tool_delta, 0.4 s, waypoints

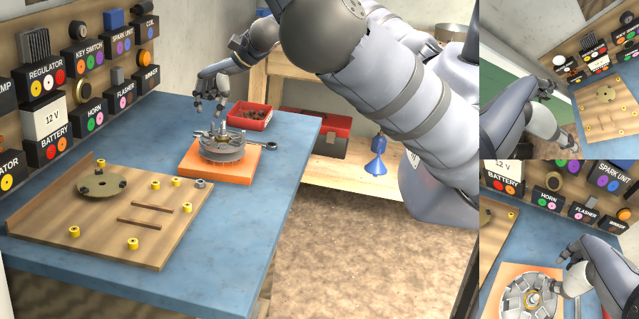R -48 445 1099, -12 97 -21, -87 0 49, 18, tips 15 24 124, 15 70 126, 6 43 74, -10 40 66, -21 39 60. L -118 127 789, 0 100 0, 100 0 -8, 96, tips 15 12 123, 21 -106 124, 4 -106 125, -13 -107 122, -28 -104 102. Base. Camera 570, 3 46 89, 100 -6 0

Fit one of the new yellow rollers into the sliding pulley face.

R600486544517527457500t500500500i500500500m500500499r500500500l500500500 L500500500500500501500
